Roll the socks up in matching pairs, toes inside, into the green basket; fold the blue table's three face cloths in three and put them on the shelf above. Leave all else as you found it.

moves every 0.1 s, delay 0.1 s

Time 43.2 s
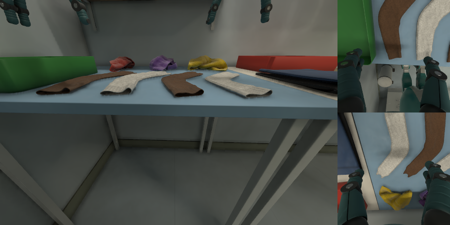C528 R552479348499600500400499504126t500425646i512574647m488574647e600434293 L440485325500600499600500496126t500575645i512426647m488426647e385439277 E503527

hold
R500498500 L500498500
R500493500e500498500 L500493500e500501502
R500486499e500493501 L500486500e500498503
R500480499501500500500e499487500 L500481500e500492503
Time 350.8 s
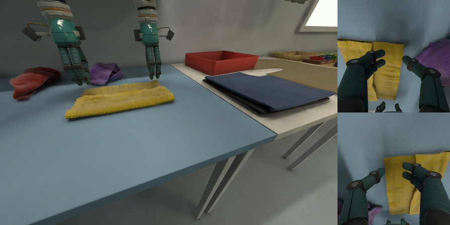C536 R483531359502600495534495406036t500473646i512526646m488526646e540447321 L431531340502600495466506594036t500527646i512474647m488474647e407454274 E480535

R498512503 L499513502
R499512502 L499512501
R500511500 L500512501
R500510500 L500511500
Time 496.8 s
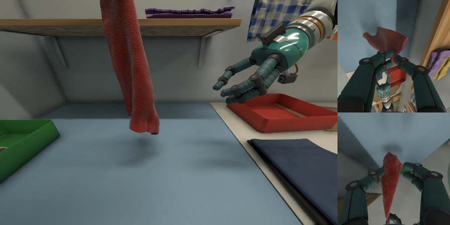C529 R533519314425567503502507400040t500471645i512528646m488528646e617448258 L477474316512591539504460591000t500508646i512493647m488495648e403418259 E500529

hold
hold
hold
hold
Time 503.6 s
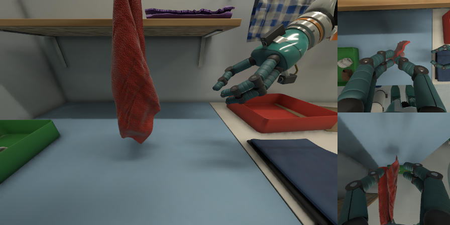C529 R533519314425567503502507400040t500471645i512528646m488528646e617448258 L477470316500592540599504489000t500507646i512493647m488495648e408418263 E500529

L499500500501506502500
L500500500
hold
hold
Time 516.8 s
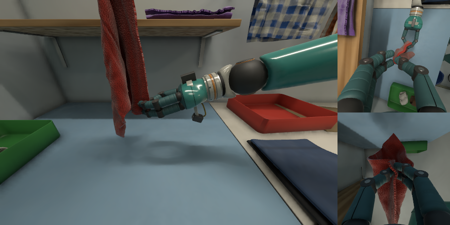C529 R486530315405531507493503400000t500493647i512508648m488507648e600485273 L473469317531590529511527404000t500507646i512493647m488495647e393432261 E500529

hold
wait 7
R504498501501500498500 L498500502
R508495503502501496500 L495500504501501498500
R514492506503502493500 L492501505501502496500
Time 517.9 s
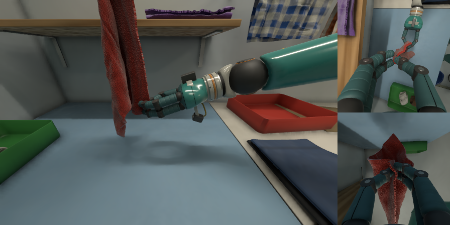C529 R487530315405532507493503400000t500493647i512508648m488507648e600484273 L473469318531590529511527404000t500507646i512493647m488495647e393432261 E500529

R517490507503502490500 L490503506501502494500
R519488508504502488500 L489503508502502494500
R519488508504502488500 L489504509502503494500
R519488508504502488500 L490504508502503494500
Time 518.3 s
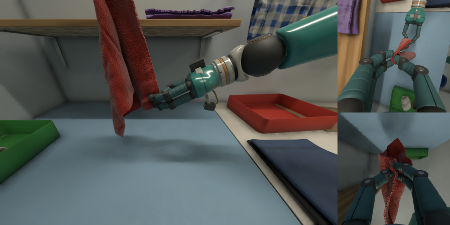C529 R494526318411544512491509401000t500493647i512508648m488507648e603470274 L469470320539587530510528405000t500507646i512493647m488495647e388435259 E500529

R518488508504503488500 L491505508502502494500
R518486508504503488500 L491506508502502493500e490507493
R517486508503502488500 L491508508502503493500
R517486509504502488500 L491510509502503494500
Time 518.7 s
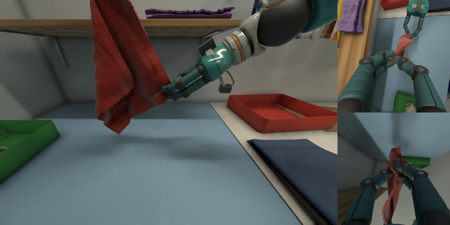C529 R503520322422559519490518402000t500493647i512508648m488507648e600447272 L465472325550581531509530405000t500507646i512493647m488495647e382440256 E500529

R516486509504502488500 L492511509502502494500
R515486508504503488500e481459492 L494513508502502494500
R514486508504503488500e478459491 L495513508502503494500
R513486508504503488500 L495514508502503494500
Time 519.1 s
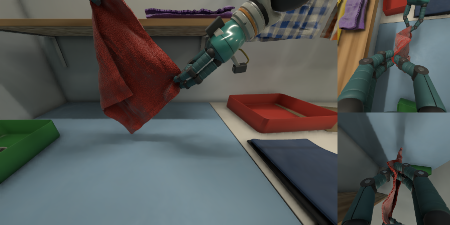C529 R510515326432569525490524404000t500493647i512508648m488507648e596433269 L462477328557576531509532406000t500507646i512493647m488495647e380444254 E500529

R513489508503503488500 L496517508501502493500
R512487508504502488500 L497517508502502493500
R511487508504502488500 L497517508502502494500
R510487509504503488500 L498519508502503494500
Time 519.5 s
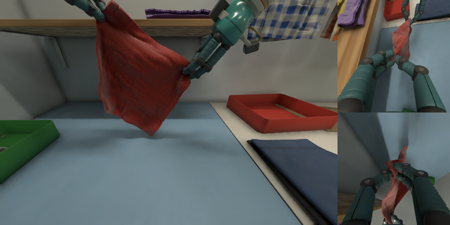C529 R517509330448579532491532406000t500493647i512508648m488507647e583416264 L461484332566569530508534406000t500507646i512493647m488495647e377452254 E500529

R509488509504503488500 L499520508502503494500
R508488509504503488500 L499521508502502494500
R507488508504502488500e476484491 L500521508502502493500
R506489508504502488500e482489493 L502521508501503493500
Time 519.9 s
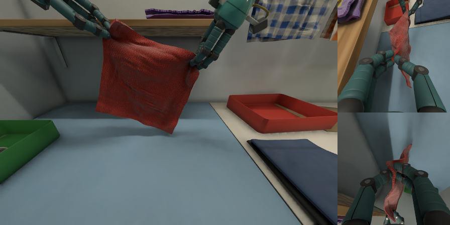C529 R520505333462585538493538408000t500493647i512508648m488507647e573409261 L461492335572562530508535407000t500507646i512493647m488495647e377458255 E500529

R506489509504503488500e484492495 L503522508501503494500
R506490508504503489500e486493495 L503522508502502495500
R503491507504502491500e486494496 L503519507502501495500e502525504
R502493505503502493500e488496497 L503513504501501496500e502523503
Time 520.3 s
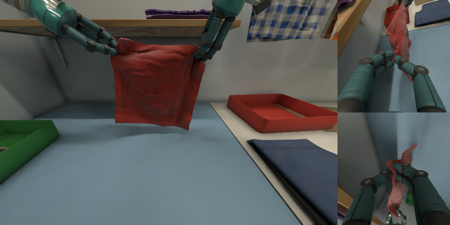C529 R524499337480587545498545411000t500493647i512508648m488507647e565404258 L462502339580554528508537407000t500507646i512493647m488495647e378470258 E500529

R502498503501501495500e491499500 L502512502500501498500e502517503
hold
R500499500
L500500500
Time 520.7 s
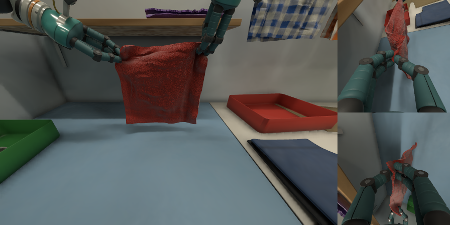C529 R524498338486587546499547412000t500493647i512508648m488506647e563404258 L463505339582551527508537407000t500507646i512493647m488495647e378474258 E500529

hold
hold
hold
hold
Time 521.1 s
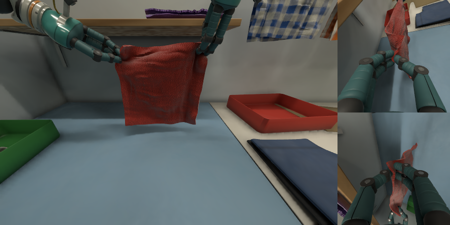C529 R524498338486587546499547412000t500493647i512508648m488506647e563404258 L463505340581551527508537407000t500507646i512493647m488495647e378474258 E500529

hold
hold
hold
hold
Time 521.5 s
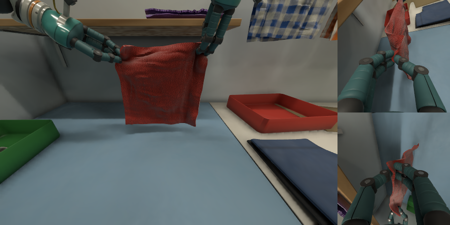C529 R524498338486587546499547412000t500493647i512508648m488506647e563404258 L463505340581551527508537407000t500507646i512493647m488495647e378474258 E500529

hold
hold
hold
hold
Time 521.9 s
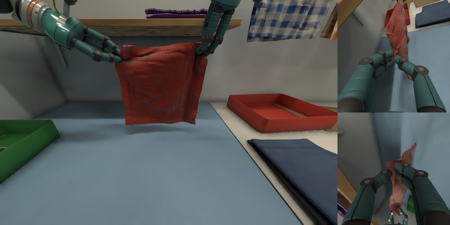C529 R524498338486587546499547412000t500493647i512508648m488506647e563404258 L463505340581551527508537407000t500507646i512493647m488495647e378474258 E500529

hold
hold
hold
hold
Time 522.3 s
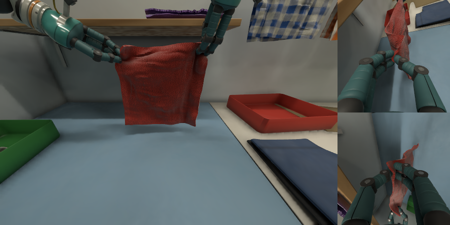C529 R524498338486587546499547412000t500493647i512508648m488506647e563404258 L463505340581551527508537407000t500507646i512493647m488495647e378474258 E500529

hold
hold
R500505502501501500500 L500505502499499499500
R500510504502501499500e496505506 L500511504499497498500e502511500
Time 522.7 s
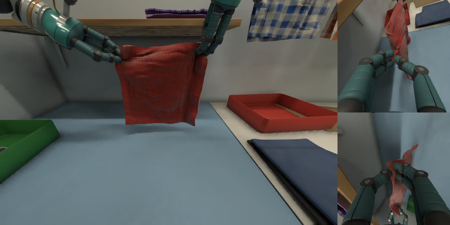C529 R524498338486587546499547412000t500493647i512508648m488506647e563404258 L463505340581551527508537407000t500507646i512493647m488495647e378474258 E500529

R500518504502500499500e497509509 L500519504498495498500e501518498
R500522502502500499500e496509510 L500523502497494498500e499521496
R500524493e497507507 L500524494498494498500e495520491
R499518484e499502502 L500519486500495498500
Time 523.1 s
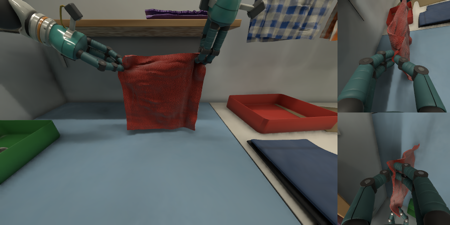C529 R524505340488586549499549413000t500493647i512508648m488506647e561407262 L463513341581550531515534407000t500507646i512493647m488495647e379481258 E500529

R499513478e500497497 L500513482
R499516476e500499499 L500515480
R500515477498500500500e501499499 L500514480
R500514477497500500500e505500500 L500512481
